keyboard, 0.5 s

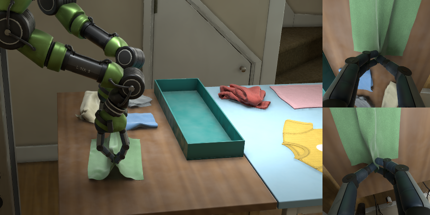R -109 718 1298, 11 99 1, 99 -11 7, 0, tips 0 -7 145, 12 6 147, -12 5 146. L -128 720 1529, 10 99 1, -99 10 -7, 0, tips 0 9 145, 12 -4 147, -12 -4 146. Base. Camera 788, 1 39 92, 100 -4 0

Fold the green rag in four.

R> d20 r33 w6 q1 l5 L> d14 r34 w6 i1 q1 l5
